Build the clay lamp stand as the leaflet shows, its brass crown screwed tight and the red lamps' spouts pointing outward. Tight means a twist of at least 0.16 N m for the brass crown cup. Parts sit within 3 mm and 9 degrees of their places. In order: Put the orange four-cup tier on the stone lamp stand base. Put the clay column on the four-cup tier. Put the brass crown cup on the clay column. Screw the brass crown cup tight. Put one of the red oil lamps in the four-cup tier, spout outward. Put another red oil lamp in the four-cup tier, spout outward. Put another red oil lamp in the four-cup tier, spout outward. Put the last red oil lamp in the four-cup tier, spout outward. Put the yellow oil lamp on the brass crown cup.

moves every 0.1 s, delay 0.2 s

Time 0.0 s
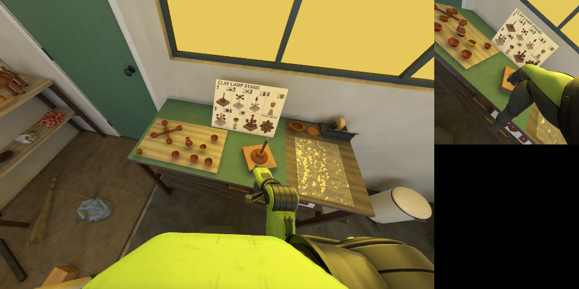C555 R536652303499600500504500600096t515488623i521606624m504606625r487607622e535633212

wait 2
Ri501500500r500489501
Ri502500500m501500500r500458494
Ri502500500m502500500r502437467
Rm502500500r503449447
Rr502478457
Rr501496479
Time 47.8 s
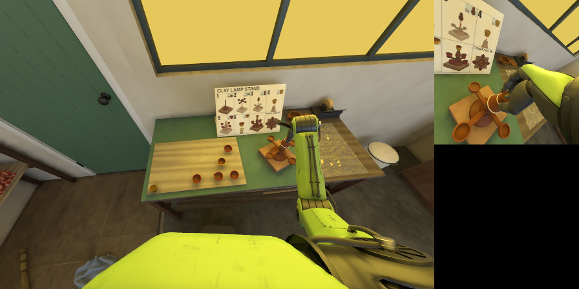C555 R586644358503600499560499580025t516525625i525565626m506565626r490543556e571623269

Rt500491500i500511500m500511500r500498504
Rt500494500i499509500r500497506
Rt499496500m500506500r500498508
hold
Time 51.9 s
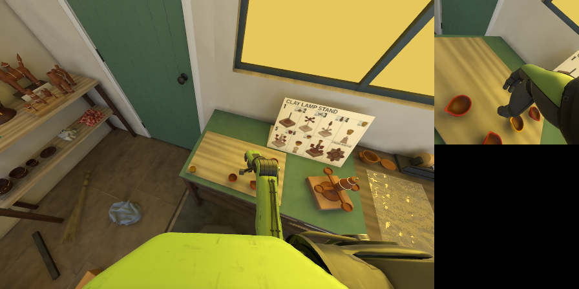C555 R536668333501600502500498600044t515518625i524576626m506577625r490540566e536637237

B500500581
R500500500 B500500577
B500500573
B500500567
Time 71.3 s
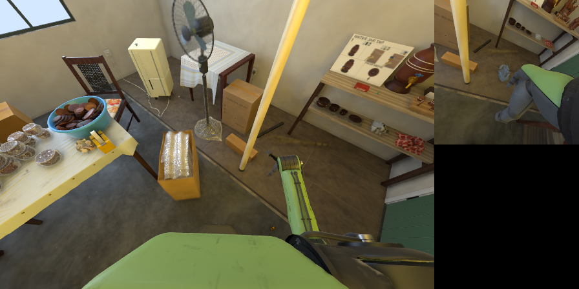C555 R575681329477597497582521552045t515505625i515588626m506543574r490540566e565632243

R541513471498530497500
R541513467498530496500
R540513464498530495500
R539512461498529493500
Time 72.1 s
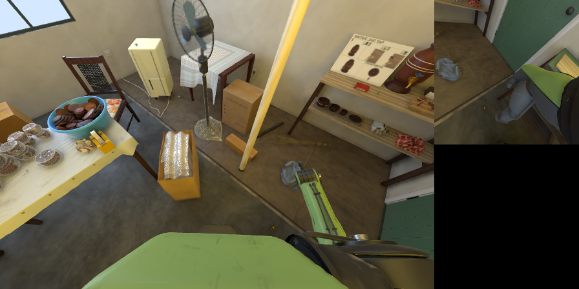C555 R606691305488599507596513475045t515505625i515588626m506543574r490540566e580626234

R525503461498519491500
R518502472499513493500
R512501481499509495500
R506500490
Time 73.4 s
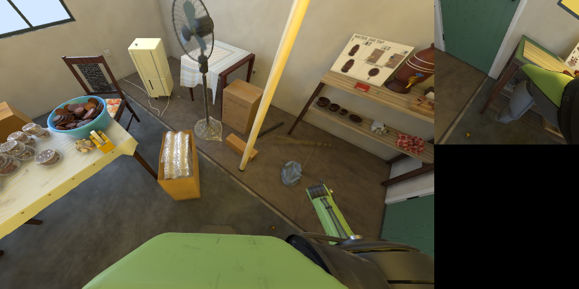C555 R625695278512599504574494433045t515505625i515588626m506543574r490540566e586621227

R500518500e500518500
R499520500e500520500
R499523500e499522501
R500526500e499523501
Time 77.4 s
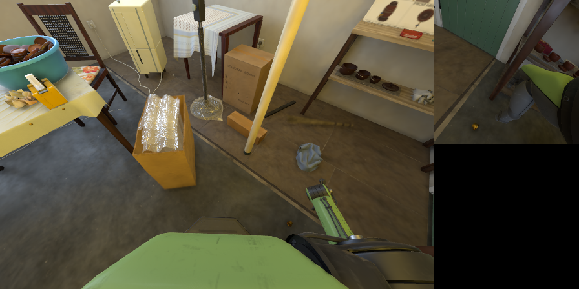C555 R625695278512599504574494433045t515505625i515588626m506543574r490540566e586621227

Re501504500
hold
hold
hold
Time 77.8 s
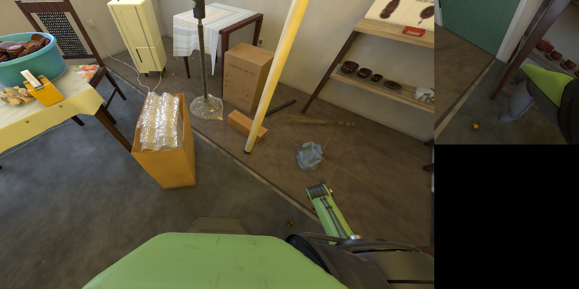C555 R625695278512599504574494433045t515505625i515588626m506543574r490540566e586621227

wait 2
R500502500
R500504500e500505500
R500508500e500509500
R500512500e501513499
R500516500e500517500
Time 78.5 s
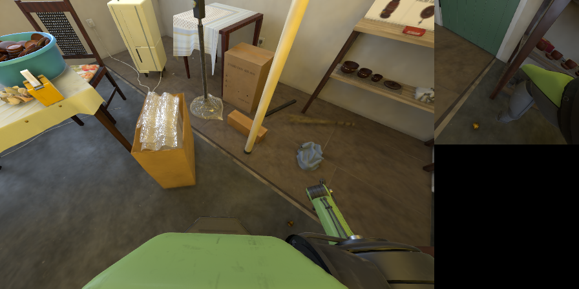C555 R625695278512599504574494433045t515505625i515588626m506543574r490540566e586621227

R500519500e500520500
R500523500e499521501
R500526500e498523501
R499527500e498524501
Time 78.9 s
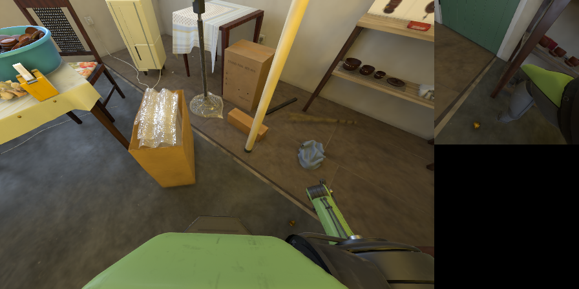C555 R625695278512599504574494433045t515505625i515588626m506543574r490540566e586620227

R499525500e499523501
R500524501e500523500
R500523501e500523500
R500522500e500522500
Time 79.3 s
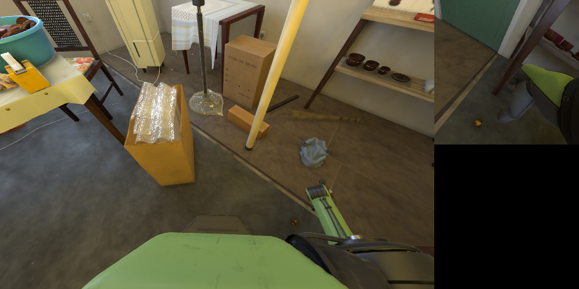C555 R625697278512599504574494433045t515505625i515588626m506543574r490540566e585621227

R499524500e500523500
R500524500e499523500
R500524500e500523500
R500523500e500523500
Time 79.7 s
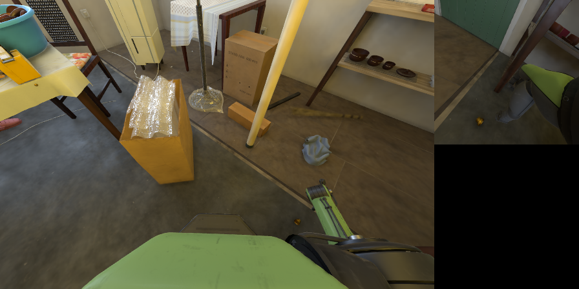C555 R625697278512599504574494433045t515505625i515588626m506543574r490540566e585620227

R499524500e499523500
R499524500e499523500
R500522500e500523500
R500522500e500522500
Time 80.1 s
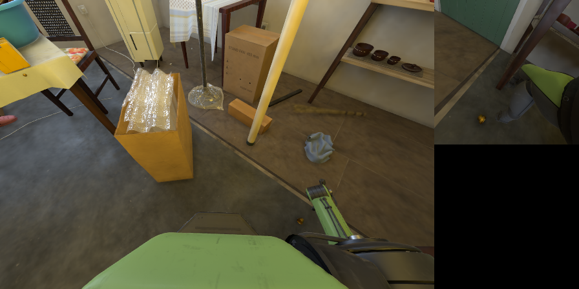C555 R625697278512599504574494433045t515505625i515588626m506543574r490540566e585620227

R500524500e499523500
R499525500e499523501
R500523501e500523500
R500524501e500523500
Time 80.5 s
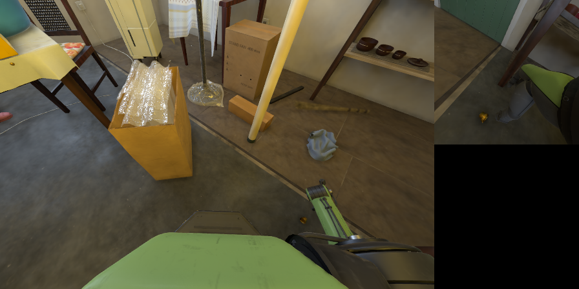C555 R625697278512599504574494433045t515505625i515588626m506543574r490540566e585620227

R500523500e500523500
R499523500e500523500
R500523500e500523500
R500524500e500523500
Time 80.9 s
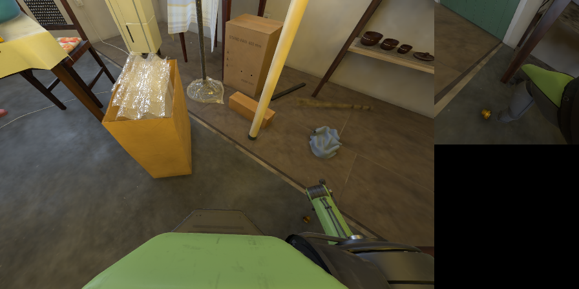C555 R625696278512599504574494433045t515505625i515588626m506543574r490540566e585620227

R500524500e500523500
R500523500e500523500
R500521500e500522499
R500519500e501521499
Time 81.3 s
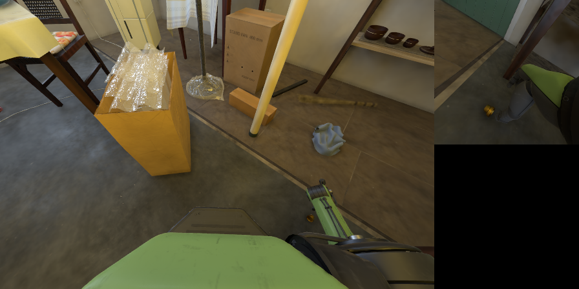C555 R625696278512599504574494433045t515505625i515588626m506543574r490540566e585620227

R500515500e501518499
R500511500e501513499
R500506500e500508499
hold
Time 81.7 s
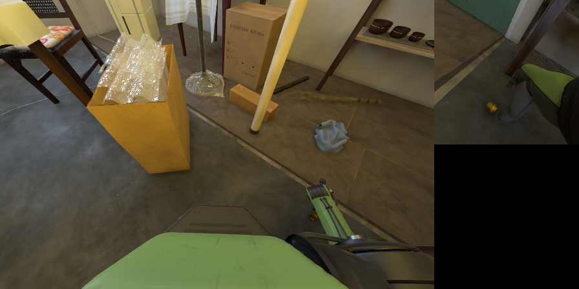C555 R625695278512599504574494433045t515505625i515588626m506543574r490540566e586621227

hold
hold
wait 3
R500502500501503499500t500504500i500496500
R500503500502506498500
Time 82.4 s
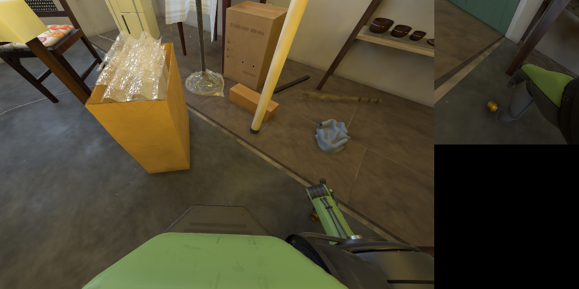C555 R625695278512599504574493433045t515505625i515588626m506543574r490540566e586621227

R500505499504510497500
R501508499505514496500t501503500i501498500
R500513499507519495500t501507500i501493500m500500497r500501498
R500517499508522494500t501500500i500499500m500501500r500500501
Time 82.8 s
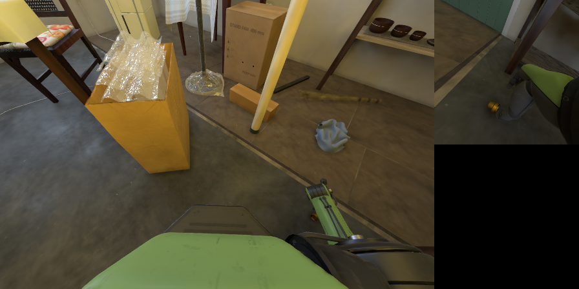C555 R625696278515599506568494427040t515509625i515584626m506543574r490540566e585622228

R499521499507520496500t500499500m500500501r500500501
R499523499505515498500
R500522499503509500500
R500519499
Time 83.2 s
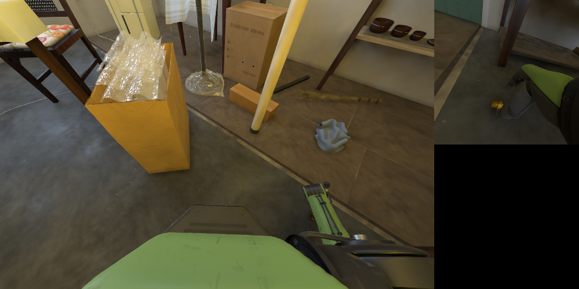C555 R625703278524596510544499410037t515511625i515582626m506544574r490540566e581625234

R500515500501501502500
R500511500
R500508500
R500506500
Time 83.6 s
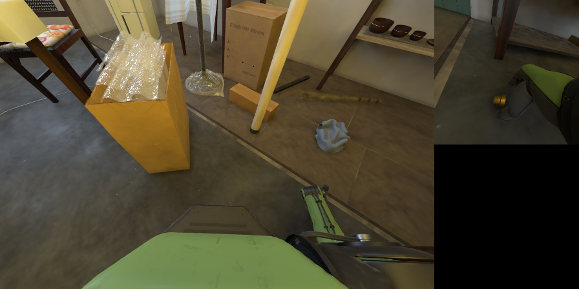C555 R625711278524596511536502407038t515510625i515583626m506543575r490540566e579626240

R500504500500500500500
R500502500500500500500
R500502500
hold
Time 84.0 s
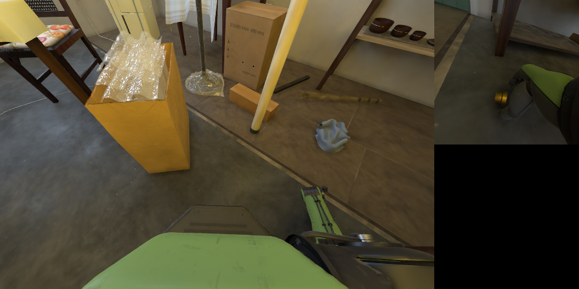C555 R625714278523597512536503407038t515510625i515583626m506543575r490540566e578627242

R500501500500500500500
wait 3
Rt500505500i500495500
hold
hold
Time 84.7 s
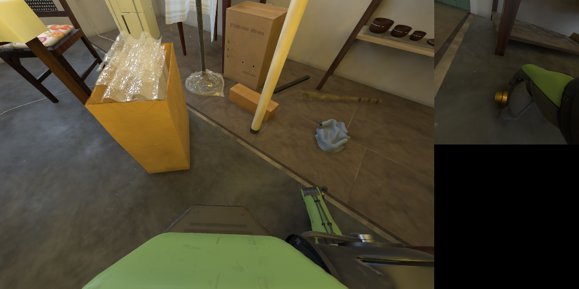C555 R625715278523597512536503407038t515510625i515583626m506543575r490540566e578627242

Rt500504500i500495500
Ri500494500
Rt500504500
Rt500504500i500494500
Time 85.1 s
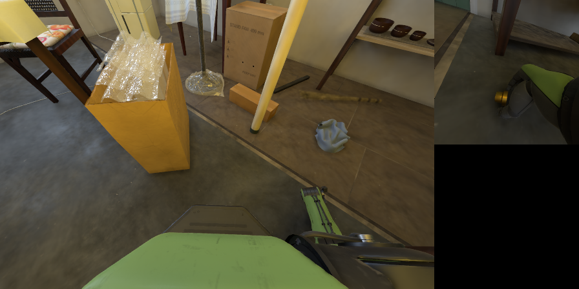C555 R625715278523597512536503407030t515515625i515577626m506543575r490540566e578627242

Rt500504500i500494500
Rt500505500i500494500
Rt500505500i500494500
Rt500501499i500497499
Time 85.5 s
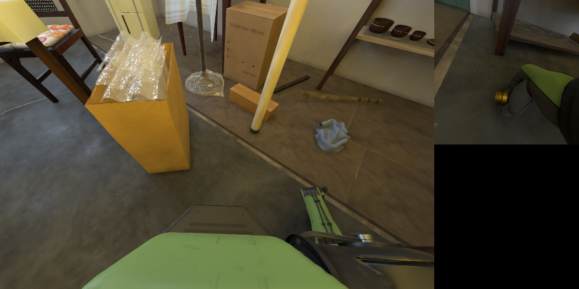C555 R625715278523597512536503407022t515520625i515570626m506543575r490540566e578627242

Rt500505499i501493498m500500499r500500499
Rt500509498i501490497m500500497r500500497
Rt501513498i502488497
Ri501489497m500500497r500500497
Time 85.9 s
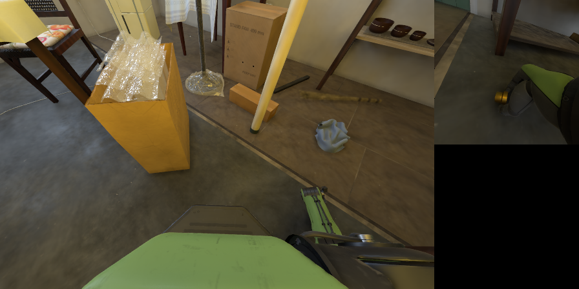C555 R625715278523597512536503407020t515521625i515568626m506543575r490540566e578627242

Rm500500497r500500497
Rm500500497
Rm500500497r500500497
hold
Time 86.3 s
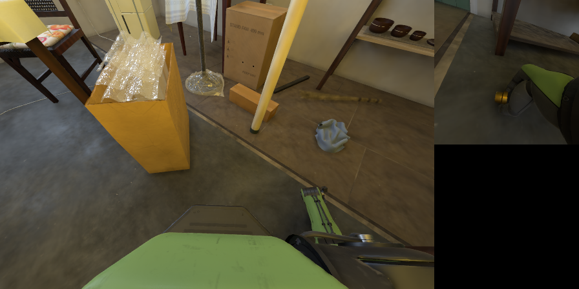C555 R625715278523597512536503407018t515522624i515567625m506544571r490540562e578627242

Rm500500497r500501497
hold
R500497500m500500497r500501498
R500492500500499499500
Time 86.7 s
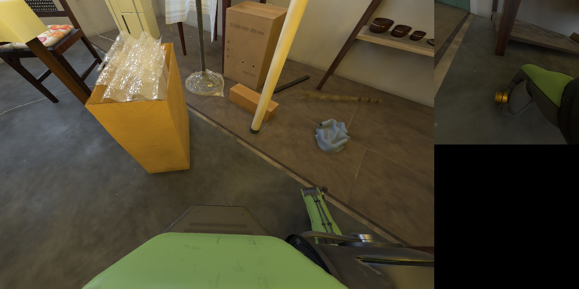C555 R625715278523597512536503407018t515522624i515567625m507544567r490541559e578627242

R500485500499498498500m500501498r500501498
R500478501499498497500
R500475500499497497500
R500476500499497497500
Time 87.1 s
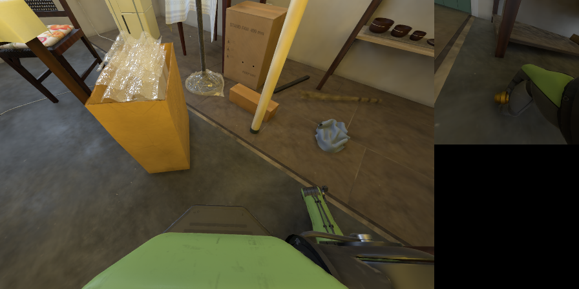C555 R625712278524596512537502407018t515522624i515567625m507544564r490542557e579626239

R500480500499498498500
R499485500499499498500
R499491500
R500496500
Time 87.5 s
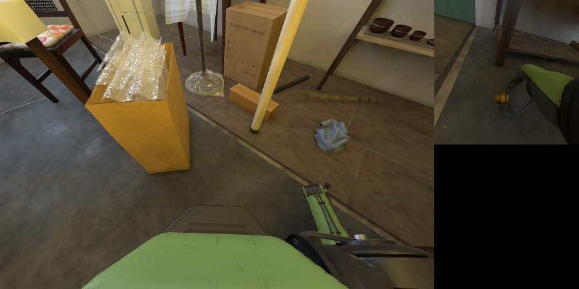C555 R625702278527596511541499409019t515522624i515567625m507545564r490542556e581625233

hold
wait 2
R500498500
R500495500e500496500
R500491500e500492500
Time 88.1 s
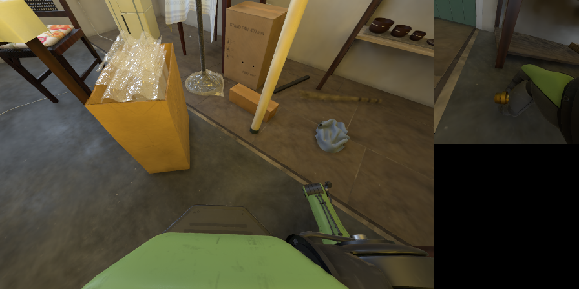C555 R625700278528595511541498409019t515522624i515567625m507545564r490542556e582624232

R500488501e500488500
R500485500e500485500
R500482500e500482500
R500478500e500479499
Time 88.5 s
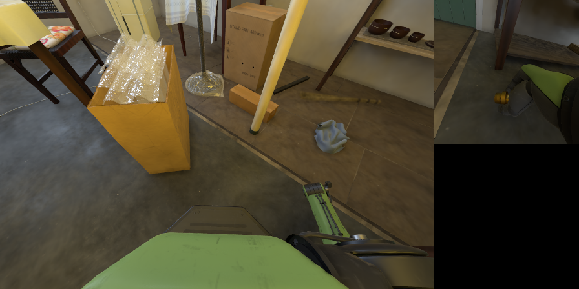C555 R625699278528595511541498409019t515522624i515567625m507545564r490542556e582624232

R500476500e501478499
R501473500e502477498
R501472500e502476498
R500473500e501477499
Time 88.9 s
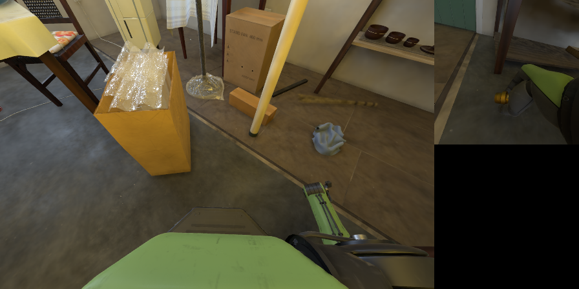C555 R625699278528595511541498409019t515522624i515567625m507545564r490542556e582624232

R500475499e500477499
R500476499e500477499
R500477500e500477500
R500475500e500477500
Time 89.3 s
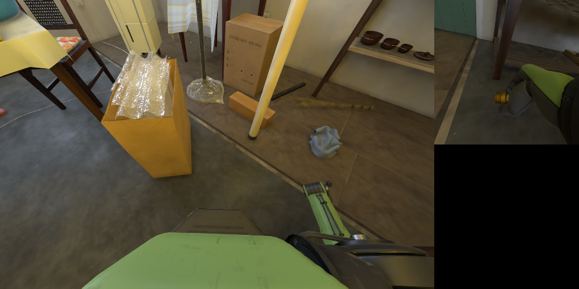C555 R625698278529595511541498409019t515522624i515567625m507545564r490542556e582624232

R500475500e501477499
R500476499e501477499
R500476499e500477500
R500476500t500512497m500501499r500501500e500477500
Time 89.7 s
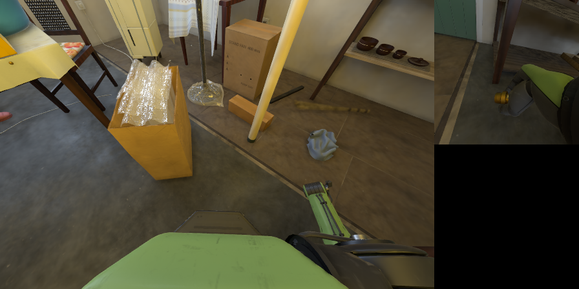C555 R625698278529595511541498409019t515522624i515567625m507545564r490542556e582624232

R500477500e500477500
R500477500e500477500
R500476500e500477500
R501475500e501477499
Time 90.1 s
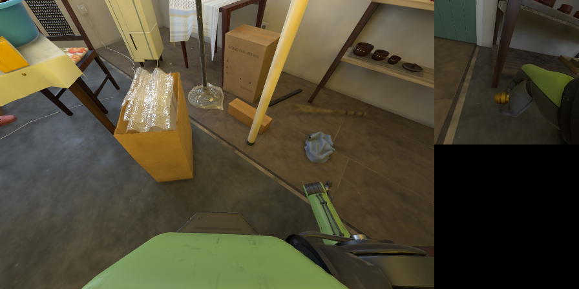C555 R625698278529595511541498409019t515522624i515567625m507545563r490543556e582624232

R501475500e501477499
R500476500e500477500
R500476500e500477500
R500476500e500477499
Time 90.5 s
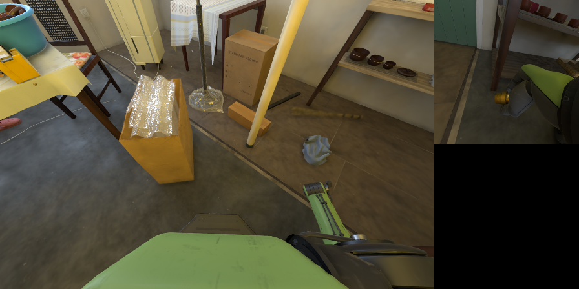C555 R625698278529595511541498409019t514522624i515567625m507546563r490543556e582624232

R500476500e500477499
R500476500e500477499
R500476499e500477499
R500475499e501477499
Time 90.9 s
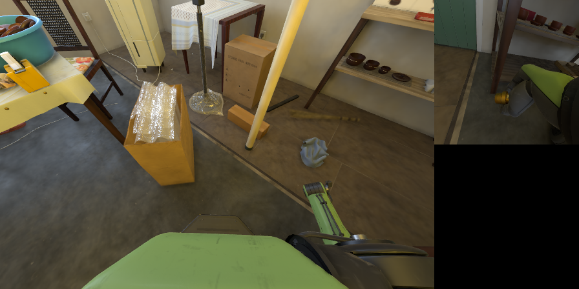C555 R625698278529595511541498409019t514522624i515567625m507546563r490543556e582624232

R500476500e500477499
R500475500e500477500
R500476500e500477500
R500476500e500477500
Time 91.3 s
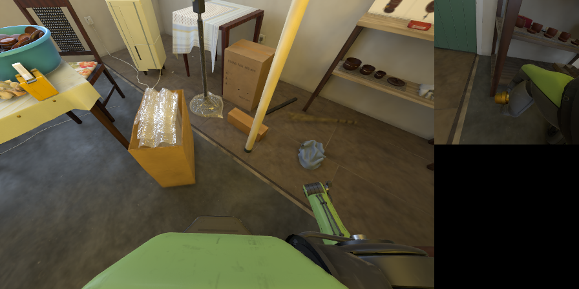C555 R625698278529595511541498409019t514522624i515567625m507546563r490543556e582624232

R500476500e501477500
R500475500e501477499
R500476500e500477499
R500476499e500477500
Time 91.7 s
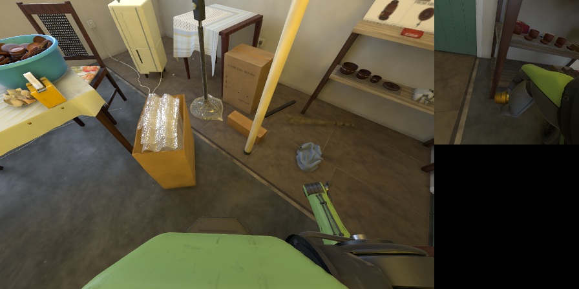C555 R625698278529595511541498409019t514522624i515567625m507546563r490543556e582624232

R500477500e500477500
R500479500e500478501
R500482500e499478502
R500485500e499483501
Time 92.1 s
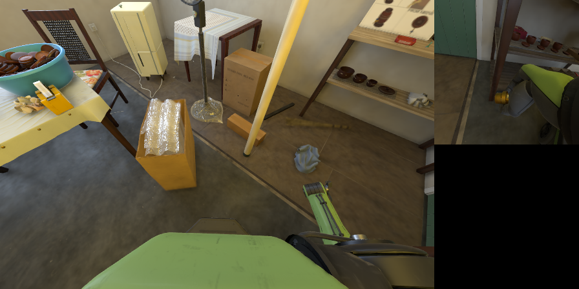C555 R625698278529595511541498409019t514522624i515567625m507546563r490543556e582623232

R500489500e500489500
R500492500e500494500
hold
hold
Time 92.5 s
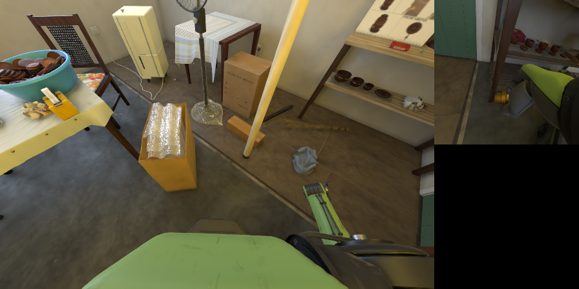C555 R625700278528595511541498409019t514522624i515567625m507546563r490543556e582624233

hold
hold
Rt502512498
R499497500
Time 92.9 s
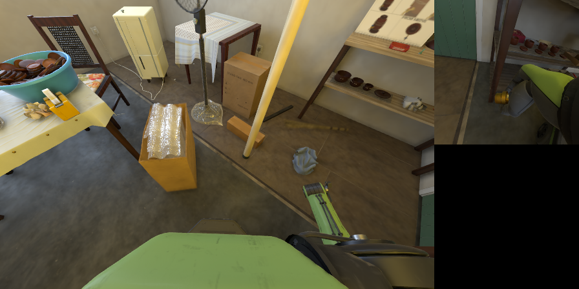C555 R625700278528595511541498409019t514522624i515567625m507546563r490543556e582624232

R499493500e500493499
R500488500e500488500
R500484500e500484500
R500482500e500482500
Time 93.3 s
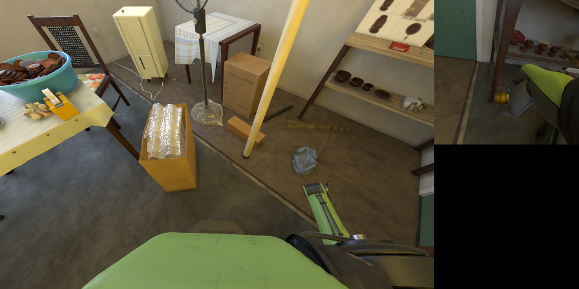C555 R625699278528595511541498409019t515522624i515567625m507546563r490543556e582624232

R500478500e500479500
R500474500e501477499
R500471500e502476498
R500471500e502476498
